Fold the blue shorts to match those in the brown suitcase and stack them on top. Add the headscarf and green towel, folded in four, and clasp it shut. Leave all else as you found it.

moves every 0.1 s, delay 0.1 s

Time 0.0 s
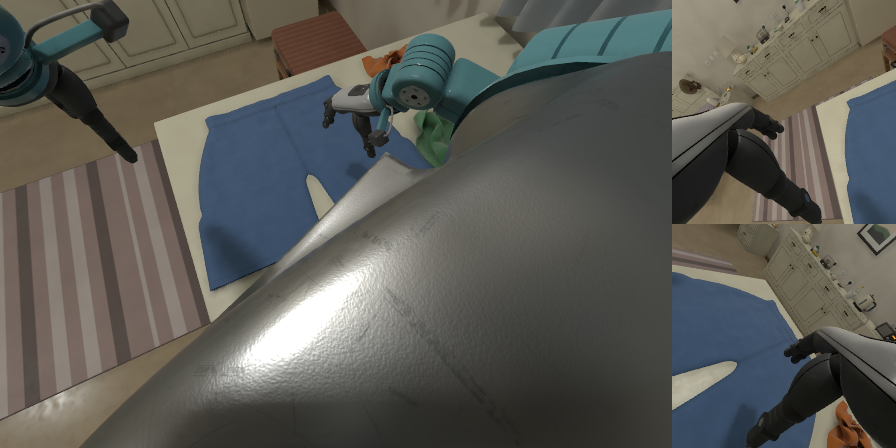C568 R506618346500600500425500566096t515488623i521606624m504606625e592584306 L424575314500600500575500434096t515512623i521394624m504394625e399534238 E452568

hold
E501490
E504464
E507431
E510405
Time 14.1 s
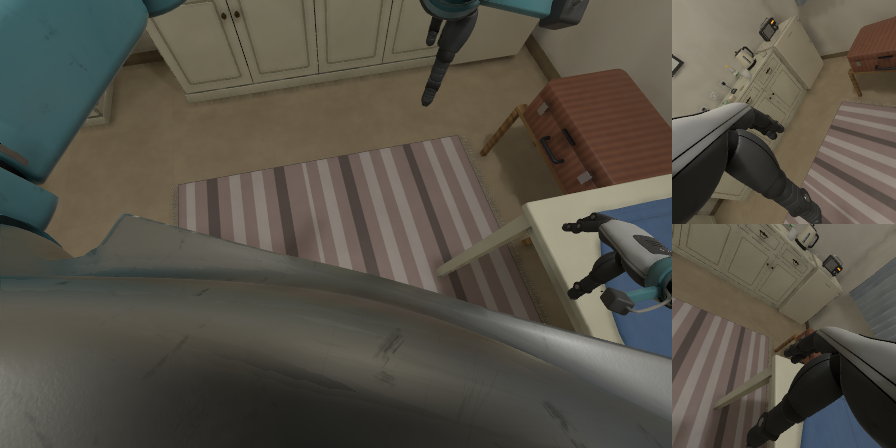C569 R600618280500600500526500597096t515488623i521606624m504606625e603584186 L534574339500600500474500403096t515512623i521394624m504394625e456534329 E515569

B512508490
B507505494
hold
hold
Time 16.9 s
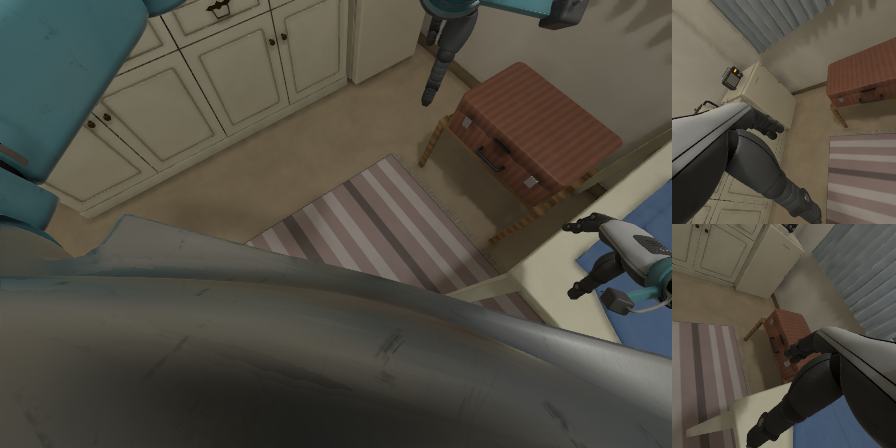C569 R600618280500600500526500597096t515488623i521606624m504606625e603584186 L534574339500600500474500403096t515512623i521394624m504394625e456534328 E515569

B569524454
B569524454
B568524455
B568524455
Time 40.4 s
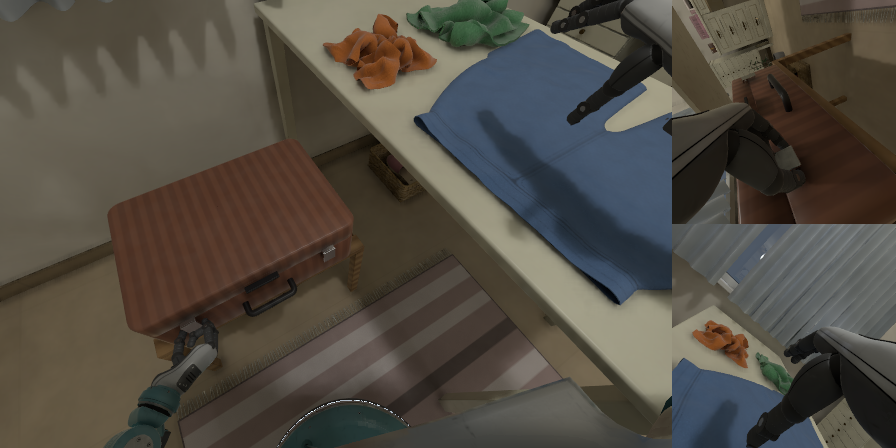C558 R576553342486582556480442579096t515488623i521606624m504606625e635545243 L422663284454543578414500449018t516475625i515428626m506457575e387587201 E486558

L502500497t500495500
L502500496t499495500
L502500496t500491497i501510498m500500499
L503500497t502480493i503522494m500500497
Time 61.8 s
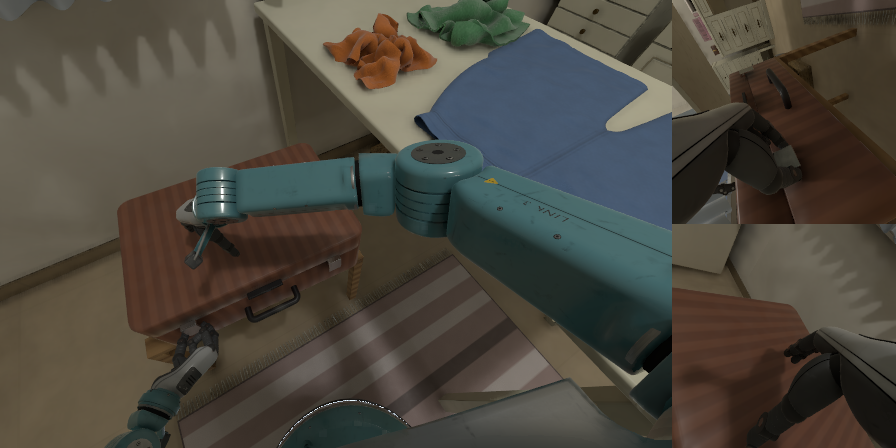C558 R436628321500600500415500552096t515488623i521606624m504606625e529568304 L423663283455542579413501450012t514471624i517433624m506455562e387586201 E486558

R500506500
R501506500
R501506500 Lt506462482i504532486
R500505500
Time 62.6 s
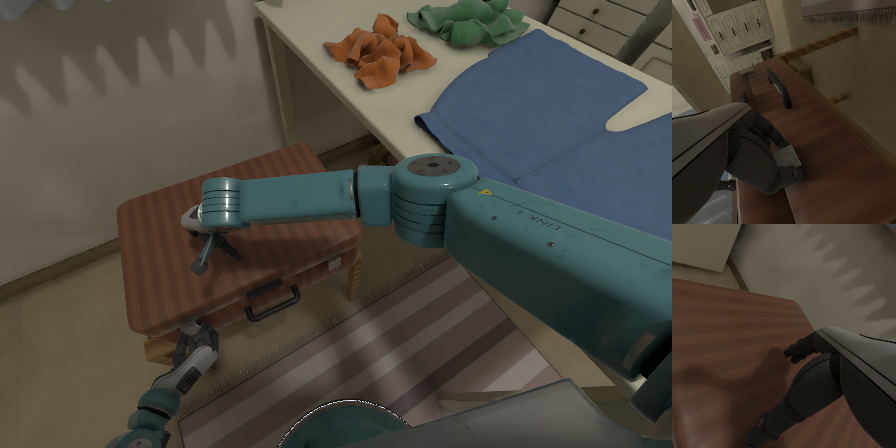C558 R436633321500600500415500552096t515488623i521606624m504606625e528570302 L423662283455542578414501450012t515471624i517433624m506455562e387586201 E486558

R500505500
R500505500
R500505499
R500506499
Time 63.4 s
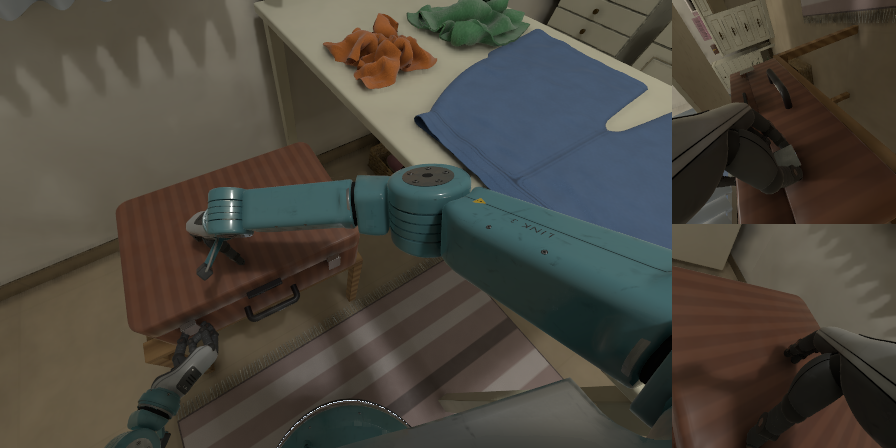C558 R436639321500600500415500552096t515488623i521606624m504606625e527573300 L422662283454542578414501450012t515471624i518433624m506455562e387586201 E486558

R500505500
R501506499499500500500
R500500500500500500500 L500500500500500500500
R501499500
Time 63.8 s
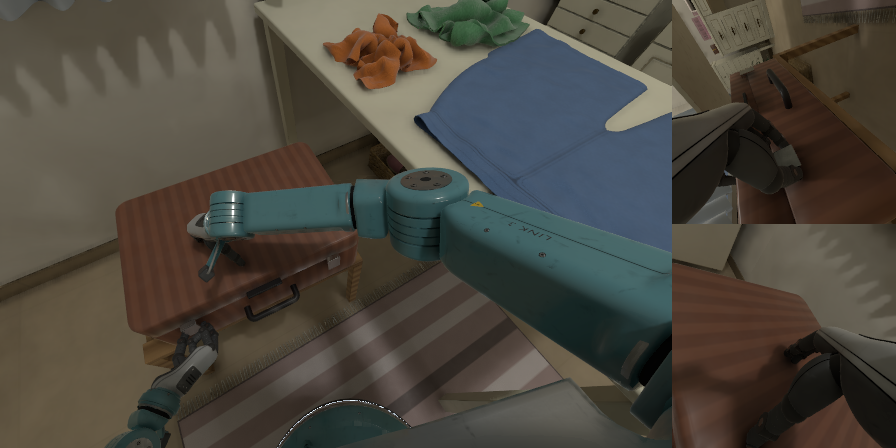C558 R436640321499600501415499552096t515488623i521606624m504606625e527573300 L422662283454542578414501449012t515471624i518433624m506455562e387587201 E486558

R501499500499500499500 Lt507462482
hold
R500500500
hold
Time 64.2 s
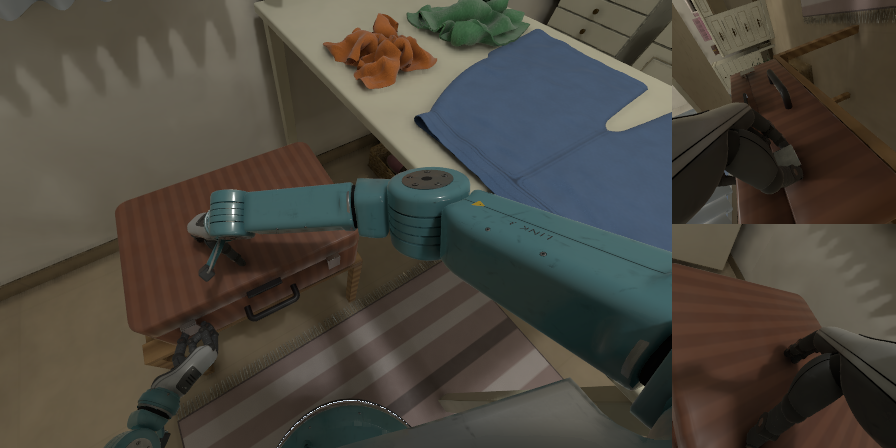C558 R436639321500600500415500552096t515488623i521606624m504607625e527573300 L422662283455542579413501450012t516471624i517433624m506455562e387586201 E486558

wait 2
R500502499
R500505499
R501508500
R501510500
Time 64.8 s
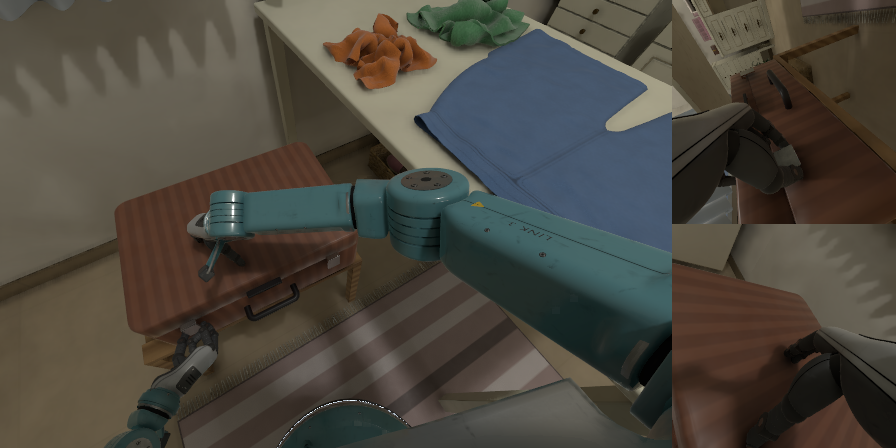C558 R436640321499600501415499552096t515488623i521606624m504606625e527574300 L422663283454542579414500450012t516471624i517433624m506455562e387587201 E486558

R502511500
R502513500
R503513500
R504514499m501501502
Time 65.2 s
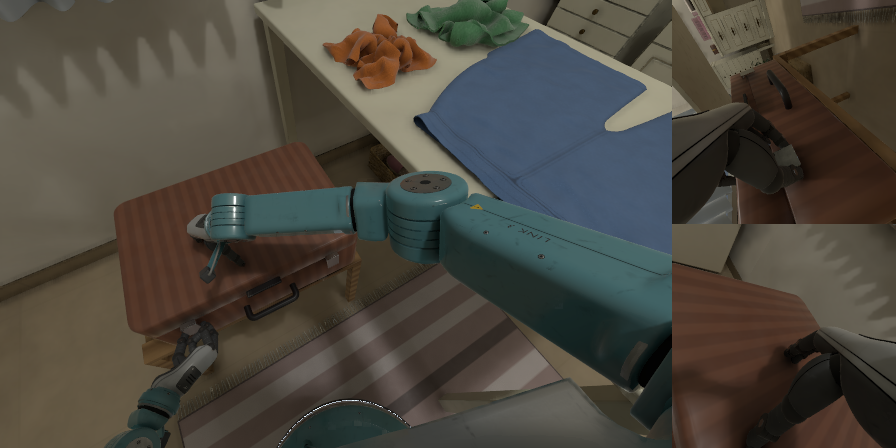C558 R435640322498600502415497552096t515487623i521606624m504606624e527574300 L422663283454542578414500449012t516471624i517433624m506455562e387587202 E486558

R504514499t501502501
hold
R504515499t502502501
Rm501500502
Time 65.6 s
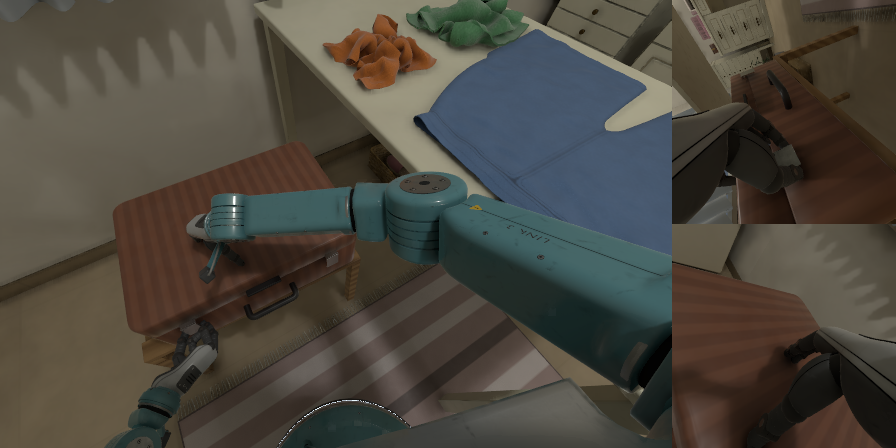C558 R435640322497600502415497552096t514488623i521606624m504607625e527574300 L422663284454542578414500449011t516471624i517433624m506455562e387587202 E486558

hold
Rt503501500
Lt507462481
Rt504500500
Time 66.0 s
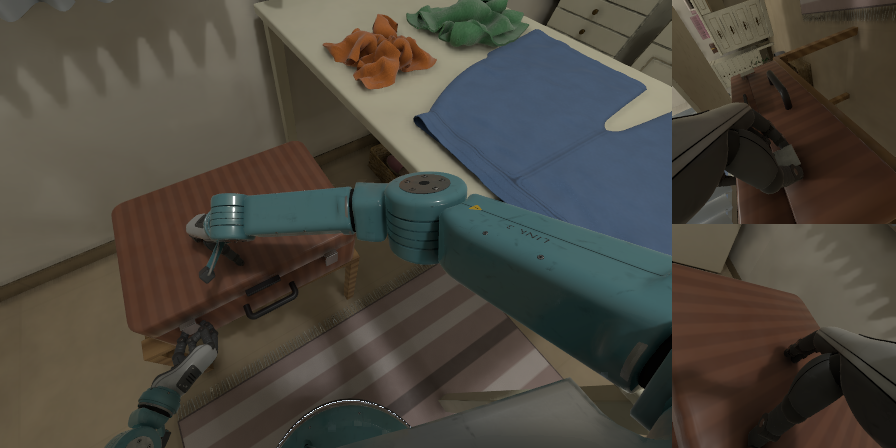C558 R435640322497600502415497552096t514488623i521606624m504607625e527574300 L422663284453542578414500449011t516471624i517433624m506455562e387587202 E486558

hold
R505515499t504501501m501499502
hold
R504514499t504501501m500498502
Rt504501501
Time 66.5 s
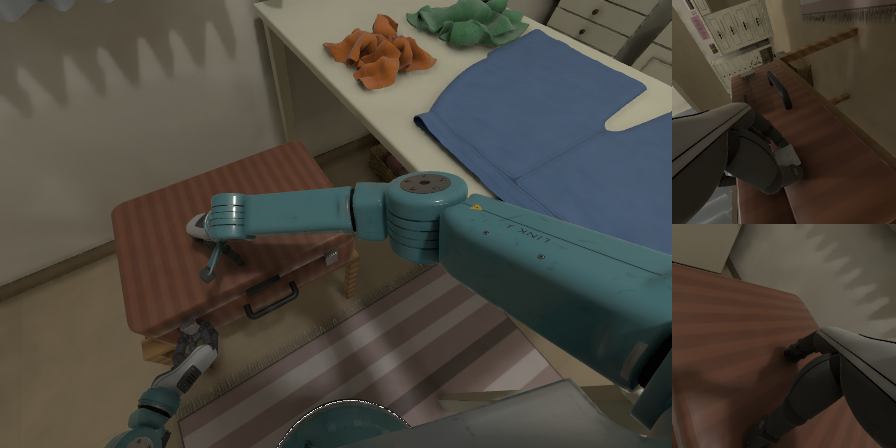C558 R435640322497600502414496552096t514488623i521606624m505607626e527574300 L422662284454542578414500449011t517470624i517433624m506455562e387587202 E486558

hold
Rt505501500
hold
hold
Rt505501501m500498501
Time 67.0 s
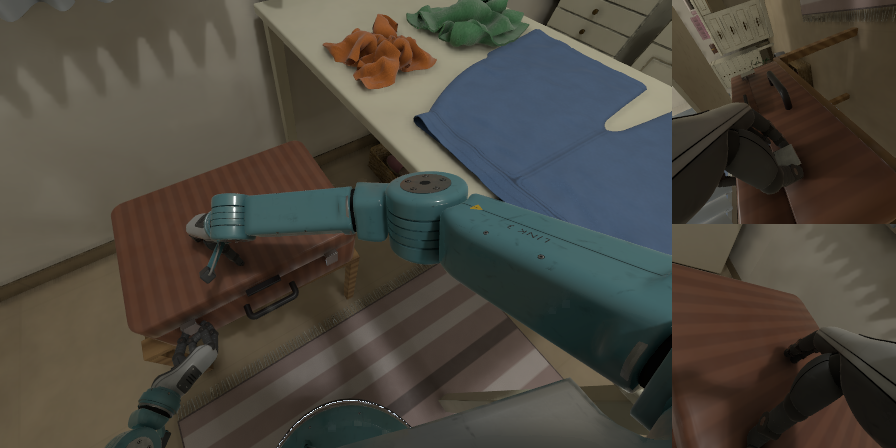C558 R435640322497600503414496551096t515488623i521606624m505607626e527574300 L422662283454542578414500449011t517470624i517433624m506455562e387587202 E486558

R505515499t504501501
Rm499498501
Rt506501501
R504515499m499498501
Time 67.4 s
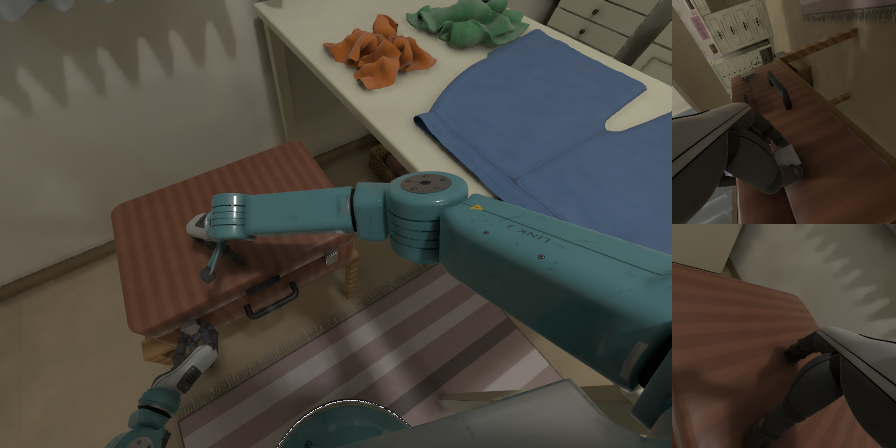C558 R435640322497600502414496551096t515488623i521606624m505607625e527574300 L422662283454542578414500449011t517470624i517433624m506455562e387587202 E486558

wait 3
L501500498
L502500497499500499500
Rt505502501 L503500495
L504500494
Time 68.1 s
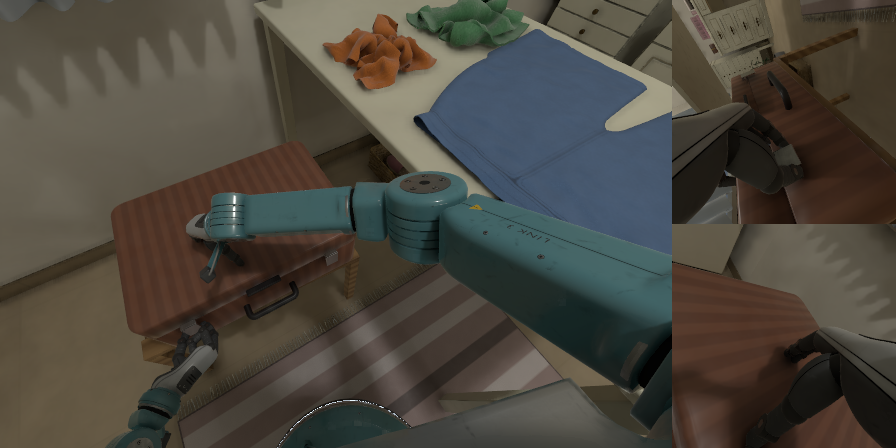C558 R435640322497600502414497551096t515487623i521606624m505606625e527574300 L422662283454542578414500449011t517470624i517433624m506455562e387587201 E486558

Rm498498502 L504500493
Rt505503501m498499502 L505499493
Rt505504502 L505499492t507462481
Rt505505502m498501502 L505499491
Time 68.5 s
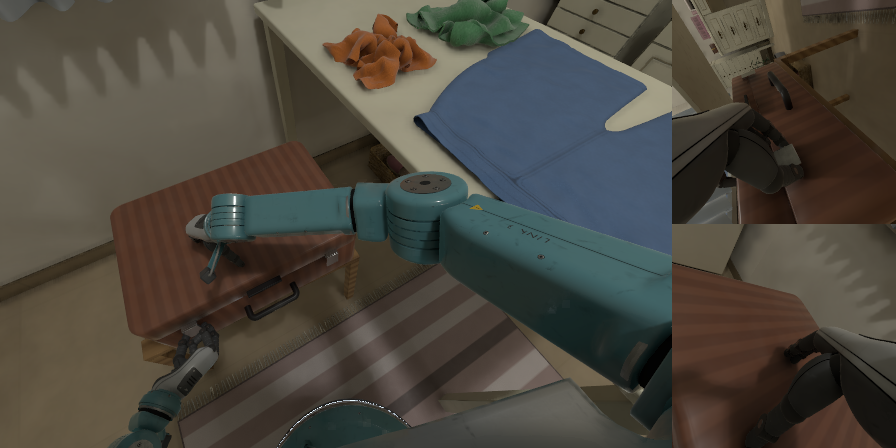C558 R434640321497600502414496551096t515485622i521606624m505604625e527574300 L423662282454542578414500449011t517470624i517432625m506455562e387587201 E486558

Rt505506502 L505499491
Rt505507503m497503502 L505498491t502463482i503535484
Rt504509503m497502502
hold
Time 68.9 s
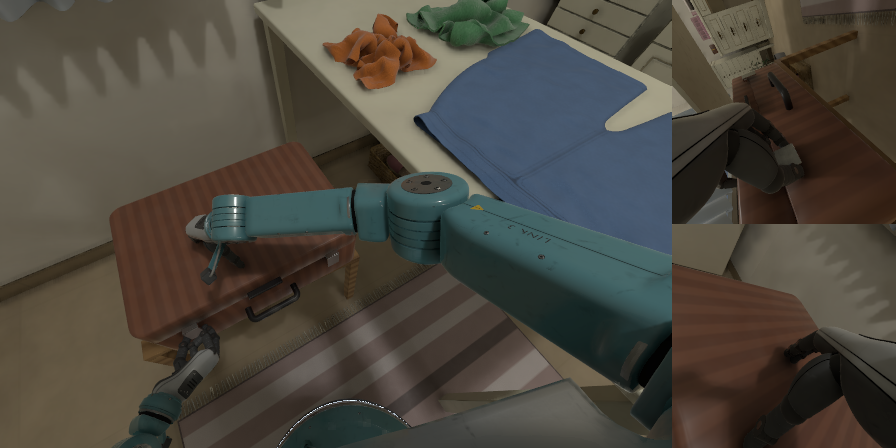C558 R434640321496600502414496551096t517483621i521606624m505606625e527574300 L423662281454542578414500449011t518470624i518432625m506455562e387586200 E486558

Rt503511504m497500501
Rt502512504m497498501
Rt501513504m497496501
Rt500514504m497495502 L503499496
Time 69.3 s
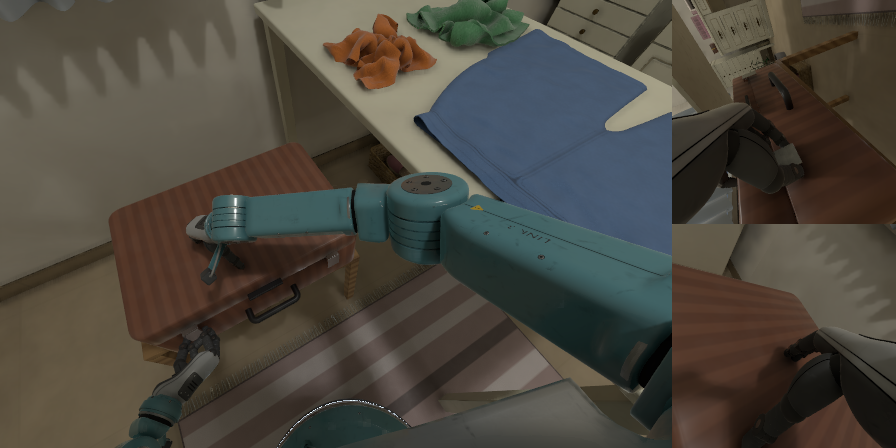C558 R435640321497600502414496551096t518483621i521606624m504611625e527575300 L424662280453542578414500448011t518470624i518432625m506455562e387586200 E486558

Rt500515504m497494502
Rt499516505m497493502
Rt499517504m497493502
R505514503m497492502
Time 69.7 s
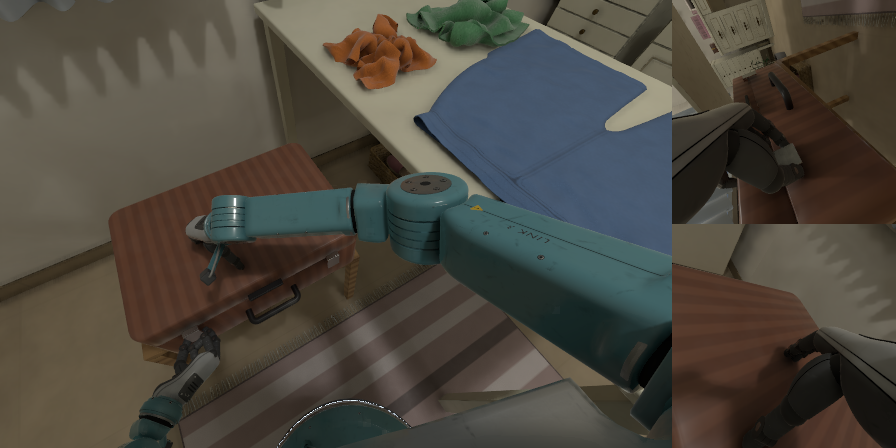C558 R434640321497600502414496551096t517484622i521606624m504610625e527574300 L424662280453542578414500448011t518470624i518432625m506455562e387587200 E486558

Rt498518505
Rm497491503
R505515503t498518505
Rt498518504m497490503
R505507504497502496500t498518504 L501499499
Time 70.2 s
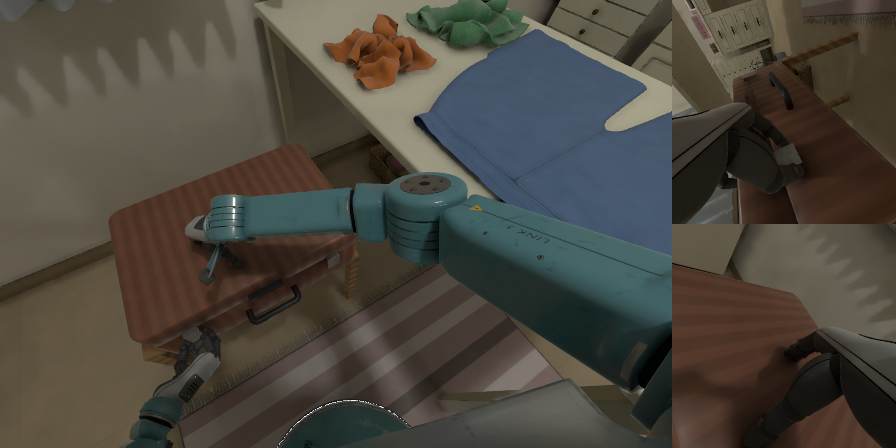C558 R434640320497600502414497551096t516486622i521606624m504609625e527574300 L424662280453543578414500448011t518470624i518432625m506455562e387587200 E486558

R505497504496502494500m498490502 L500500500
R503491500498504495500m498490502 L499500501499502500500
R500489491500505499500t500499500m500493501
R497491483503506503500t501488498m502503499
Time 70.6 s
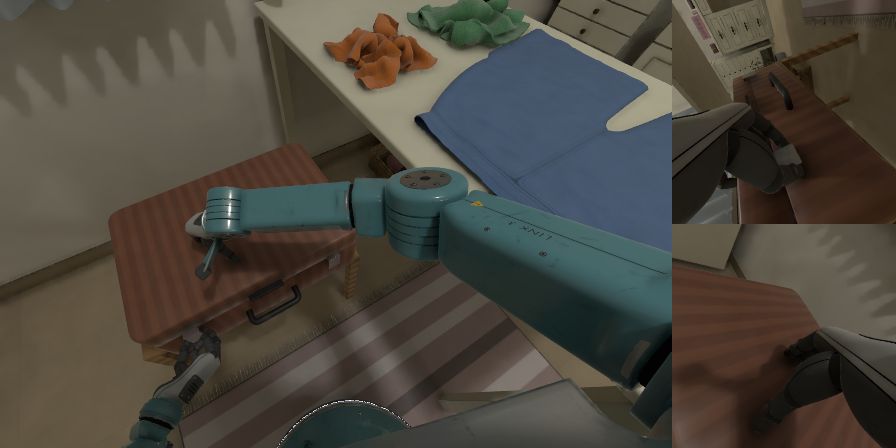C558 R436637320501600500416501554085t514503626i521606624m501600627e527573300 L424662279454543577414500449011t517470624i518432625m506455562e387586199 E486558

R498496479504506505500t501486497m502506498
R498498477505507506500t500489497m502507498
R497498477505507506500t500494498m501504499e502510493
R497498477505507506500e500513490
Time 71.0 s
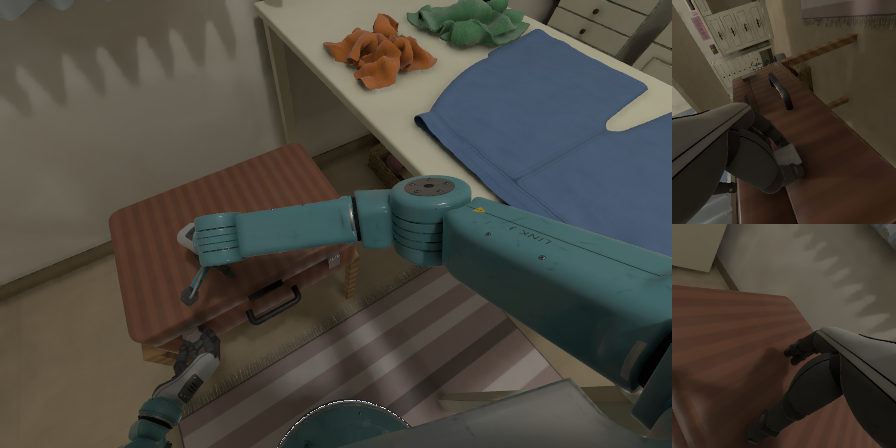C558 R434635311494600506422491562096t515490624i521606624m504605625e529577298 L424662279454543578414500449011t517470624i518432625m506455562e387586199 E486558

R497498477505507506500e500520484
R497498477505507506500e499521482
R497499477505506505500 L500500501
R496507483504504504500e496515483
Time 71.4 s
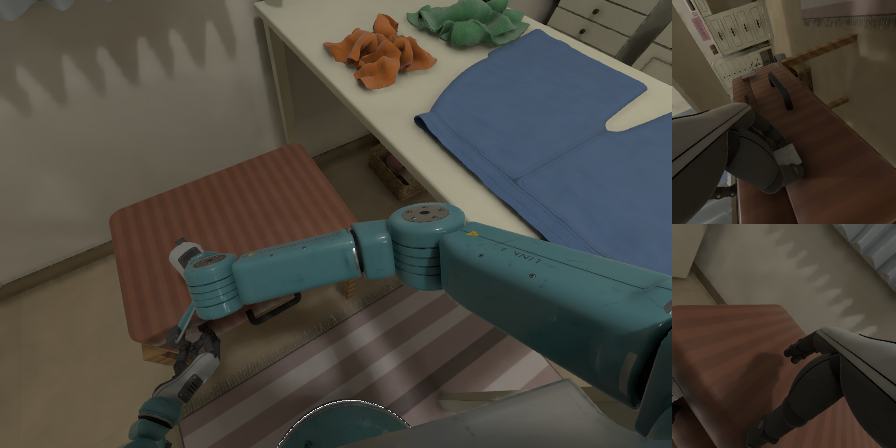C558 R433634302486598515430480568096t515488623i521606624m504606625e529585292 L424662280454543578414500449011t517470624i518432625m506455562e387586199 E486558

R496518491e497517481
R496525496e497514482
R496527496
R498519497
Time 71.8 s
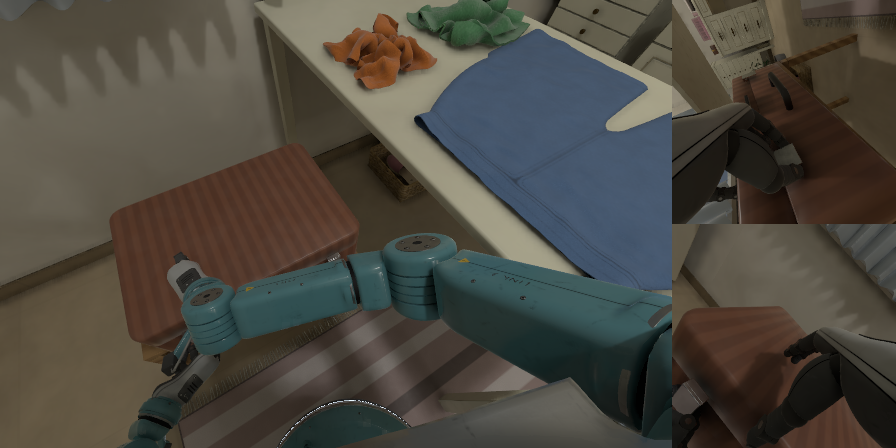C558 R431641298484597517432476570096t515488623i521606624m504606625e527591284 L424662280454543578414500449011t517470624i518432625m506455562e387586199 E486558

R499508498500500500500
hold
R501505500
Rm502497502
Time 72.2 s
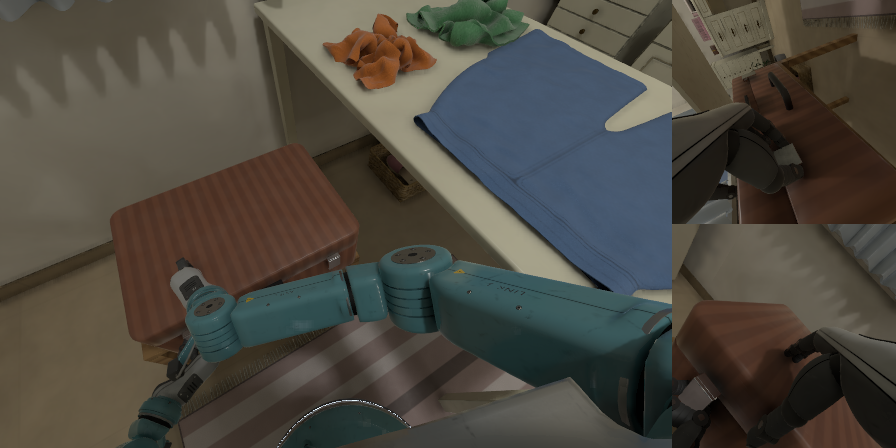C558 R430644297483597519433475570096t515488623i521606624m503608624e527591283 L424662280454543578414500449011t517470624i518432625m506455562e387586200 E486558

hold
Rm502496502
hold
Rm502495501
Ri501499500m502494501
Rm502494502
hold
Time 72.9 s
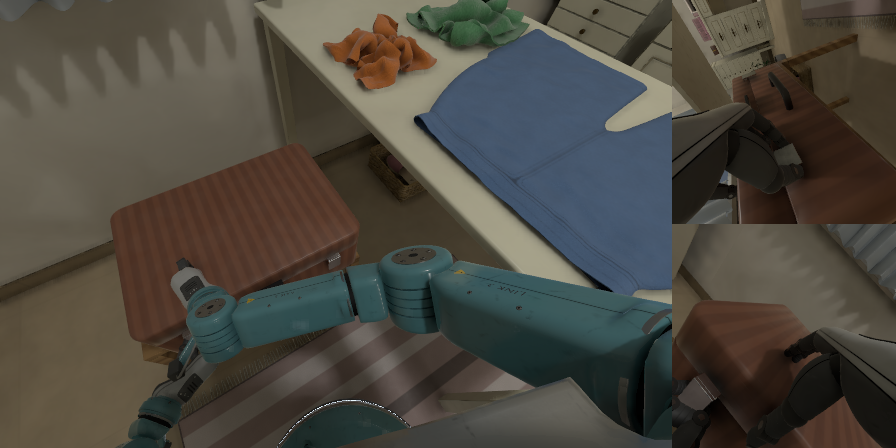C558 R430644298483597519433474570096t515488623i521606624m503608624e527591283 L424662280454543578414500449011t517470624i518432625m506455562e387586200 E486558

R500505500m503493502
R499505502
R499505503498499499500m503493502 L500500500500500500500
R499505504i499500500
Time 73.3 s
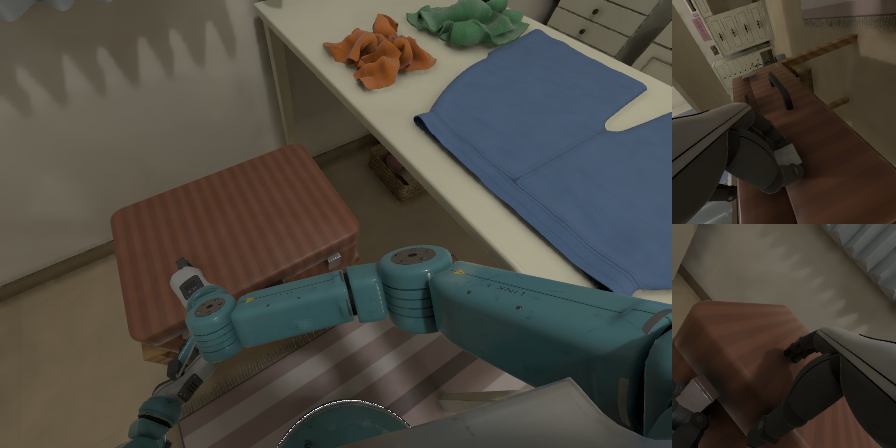C558 R430644298482596520433474569096t515488623i522605624m504607625e527591283 L424662280454543578414500449011t517470624i518432625m506455562e387586200 E486558

R499505504498499499500
R498506504498499499500
R499506505498499499500 Lt503463482i503535484
R499506505m501497501
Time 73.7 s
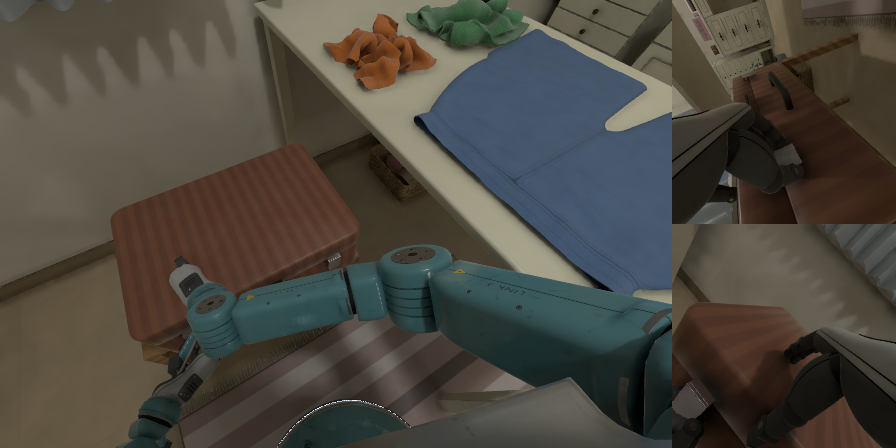C558 R429644299480596520433472568096t515488623i521606624m505604626e527591283 L424662280454543578414500449011t517470624i518432625m506455562e387586200 E486558

R499506506m500498501
R499506506m499499501 L501499500
R499506506m499500501 L501499499
R499506507m499501501
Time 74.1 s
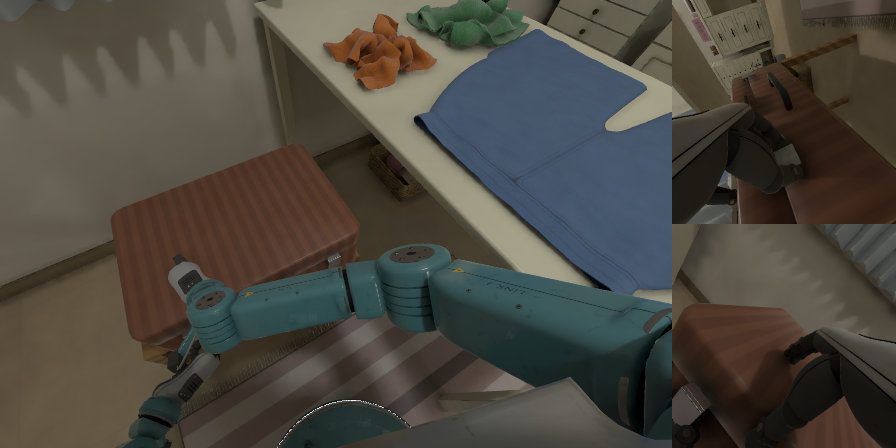C558 R428644301480596520433472568096t515484622i521606624m505604626e526591283 L424662280454543578414500449011t517470624i517432625m506455562e387586200 E486558

R499506508t500505502
R499506508t499507502m499500501
R499506508t499510503m499500501 L502499498
R500506508t498513504
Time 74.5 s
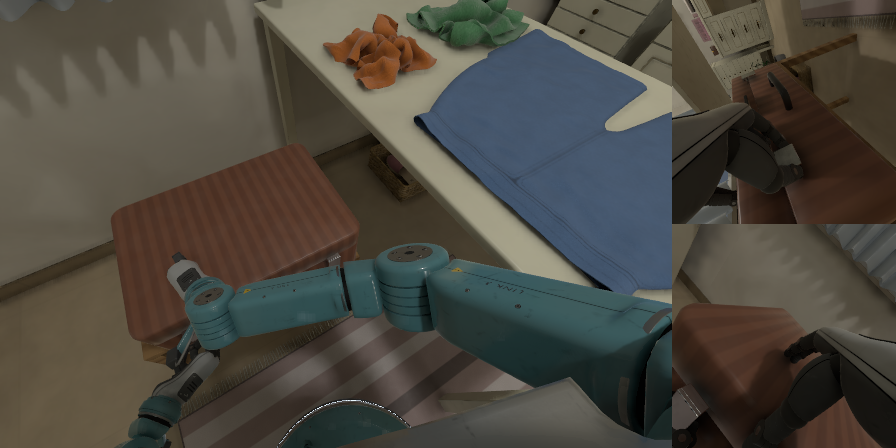C558 R427644301480596519432472568096t516481621i521606624m505607625e525590283 L424662280454543578414500449011t517470624i517432625m506455562e387586200 E486558

Rt498513504
Rt498513504m499497501
Rt497515504
Rt497516504
Rt497518505m498497501
Rm498496500
Rt496517504
Rm499495501
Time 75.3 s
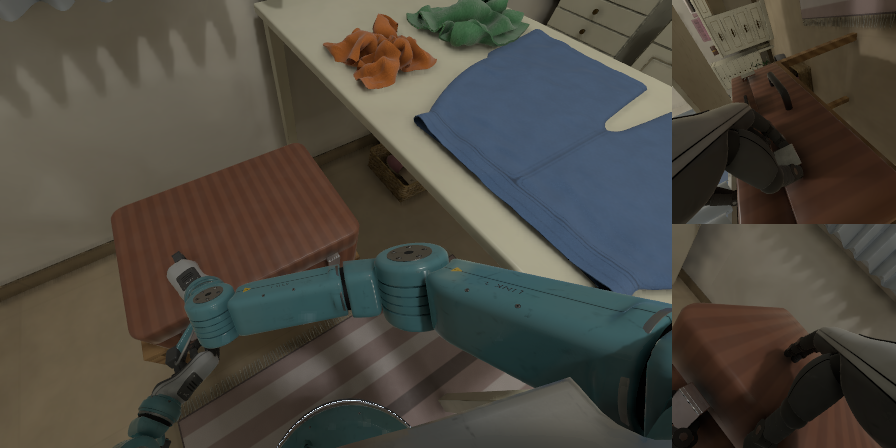C558 R427644301480596519432473568096t516482621i521606624m504608625e525590283 L424662280454543578414500450011t516470624i517432625m506455562e387586200 E486558

Rt496517504m499494501
Rm499493502
Ri501500500
Rt496515504m499492502
hold
Rm499491502
Rt495515504
R501505507
Rm499491502
Rm500491502
hold
Rm500491502
hold
Rt495517504m500490502
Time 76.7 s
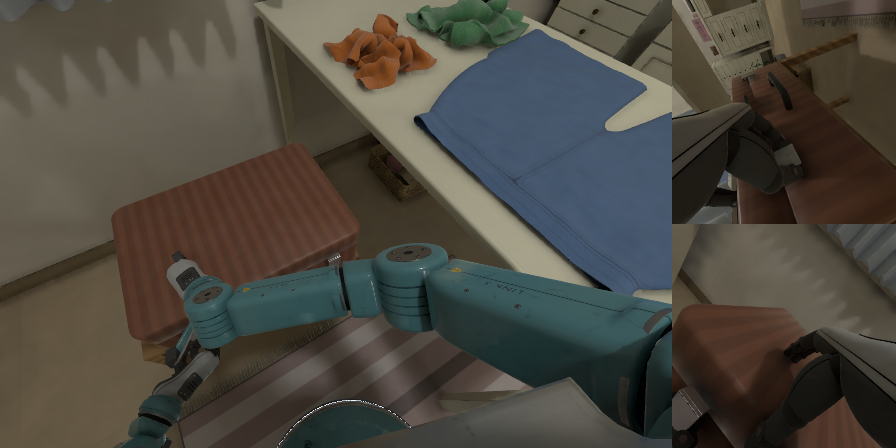C558 R427644301480596519432473569096t515483621i522606624m504608625e525590283 L424662281454542578414500450011t516470624i517432625m506455562e387586200 E486558

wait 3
Rm500489502
hold
hold
R500505508m501488501 L504499495t505463482
R500505509
R499505510t495515503m501487501 L505499494
R499505511 L505499493
Rm500487502 Lt503463482
Rt495515503
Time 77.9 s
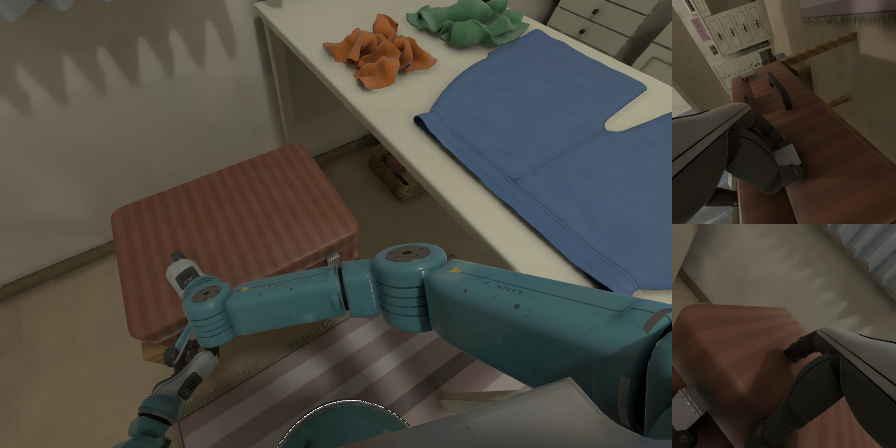C558 R426644302481596519432473569096t515483621i522606624m504608625e524590283 L423662281454542578414500449011t516470624i517432625m506455562e387586200 E486558

hold
Rt494514503m500486502
hold
Rm500486503 L507499492
R500505511m500485503
R499505512 L507499491
R499506513t493514503 L508499490
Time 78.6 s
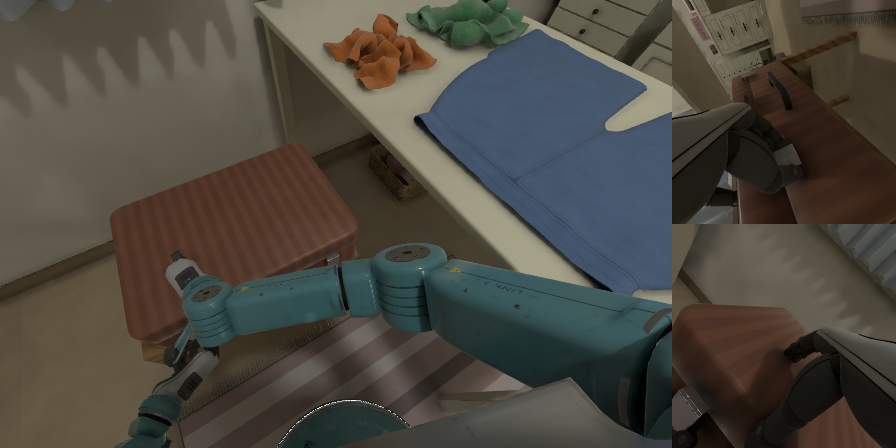C558 R426644302480596519432473568096t515482621i522606624m504607625e524590283 L423662281454542578414500449011t516470624i517432625m506455562e387586200 E486558

R499506513t493514503 L509499489
hold
L509499488
hold
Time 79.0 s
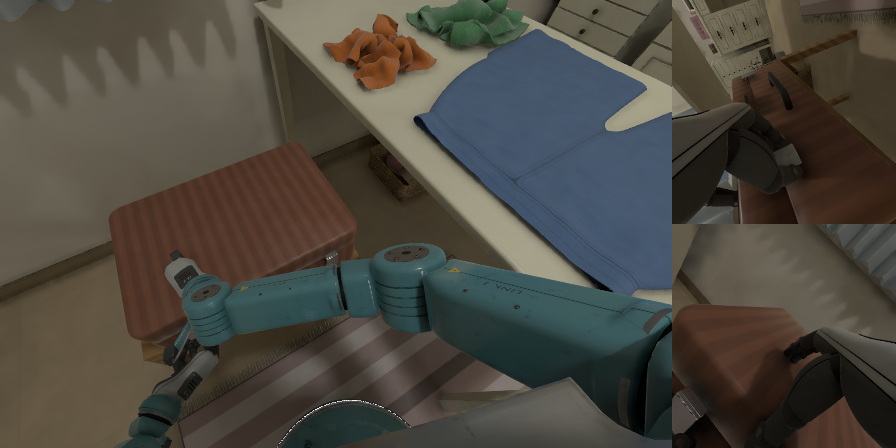C558 R425644302480596519432472568096t515481620i522606624m505606626e524590283 L423662281453541578414500448011t516470624i517432625m506455562e387587200 E486558

hold
Rt493516504
Rm499487502
R500506513t493517504m498487501
R500506514 L510499488
R500506515t493518504m498488501 L510499487
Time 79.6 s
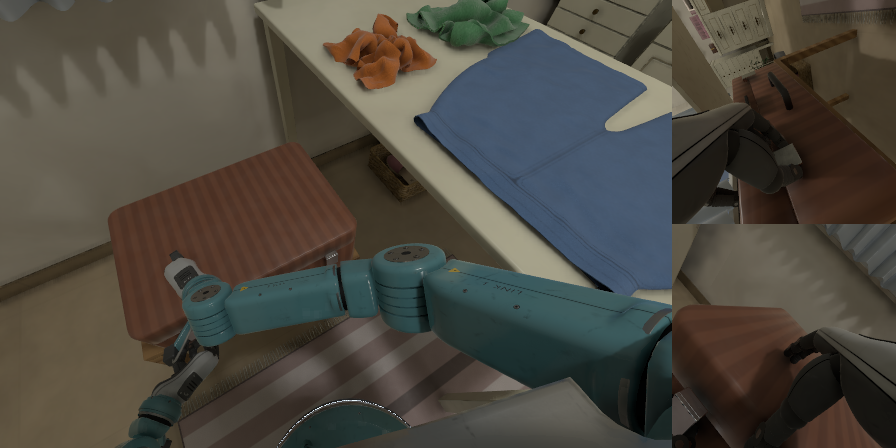C558 R425644302480596519432472568096t515480620i522606624m505605626e524590283 L423662281453541578414500448011t516470624i517432625m506455562e387587200 E486558

R499506516t494519505 L511500486
hold
R500506515t493519505m498489502
Rt494515503 Lt503477488i503522489
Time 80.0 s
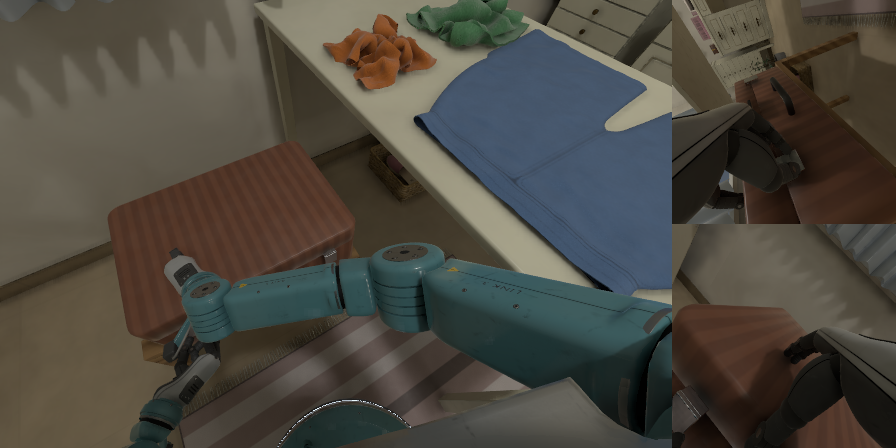C558 R425644306480596520433472568096t513486622i522606624m503605625e522589283 L426662277454543578414500449000t515455619i518447621m506455562e388586198 E486558

hold
Rt497511502m501489502 Lt500509506i497492505m500502512
Lt500508505i497494503
Rt498509501m502489502 Lt500505504i498496503
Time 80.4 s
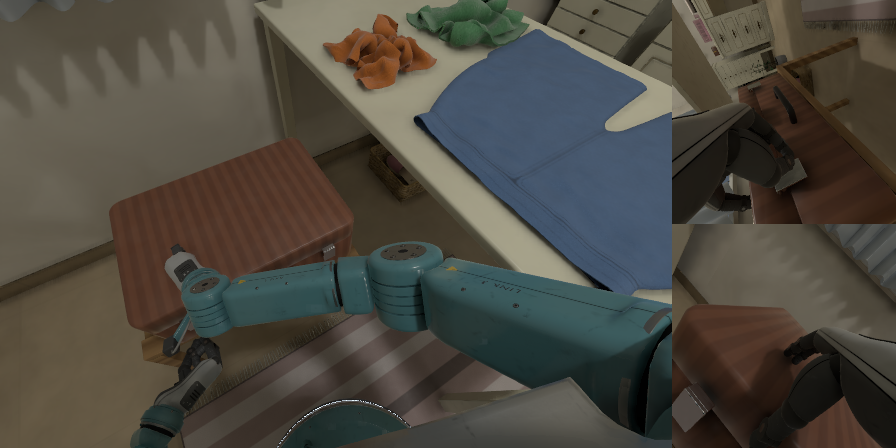C558 R424644306480596520433472569096t512487622i522606624m502606625e522589283 L426662277454543578414500449000t515457622i517444624m507457568e387586198 E486558

R500501500500500500500t498508501 Lt500499502i500502501
Rt498506500m502489502 Lt500496500
R499501502 Li501506500
Rt499504500m502492501 L500500500i501506500
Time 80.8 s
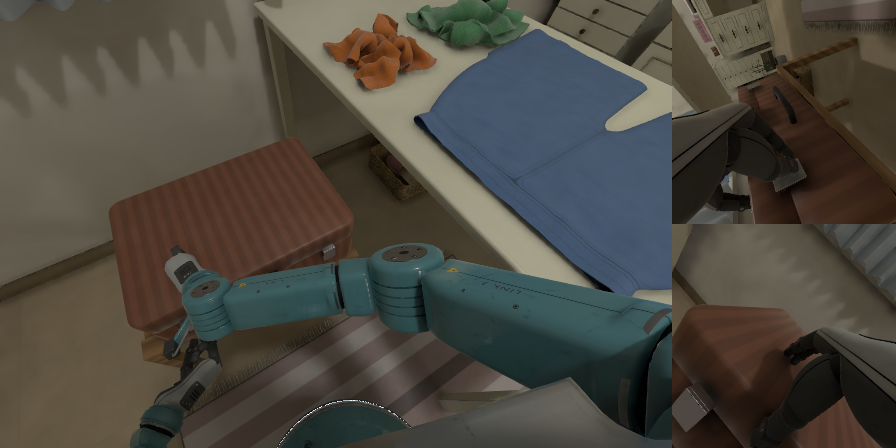C558 R425644305479596521433471568096t512489622i522606624m503604626e523589283 L426662277454543578414500449000t515458624i516444626m506457574e387586198 E486558

R499501502t498505501 Lt501493498i501509497
Rt500506501m502494501 Lt503477490i504523489m500500497
Rt501506501 Lt503478491i504520490
Rm501495501 Lt502487495i502511495m500500497
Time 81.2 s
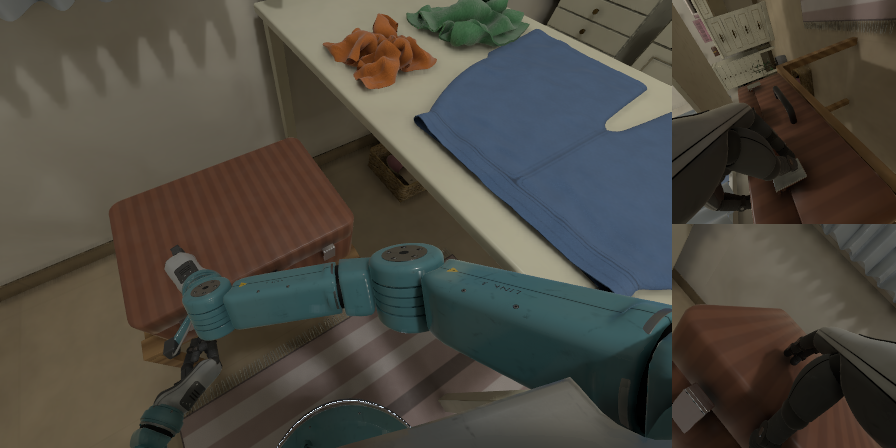C558 R425644305479596521433470568096t513488622i522606624m504603626e523589283 L426662277454543578414500449000t514457624i517448625m506457573e387586198 E486558

Rt501506501m501496501 Lt501496499i500503499m500500497
Rm501497501 Lt501498499i501501500m500500497
Lm500500497
Rt501505501m501498501 Lm500500497
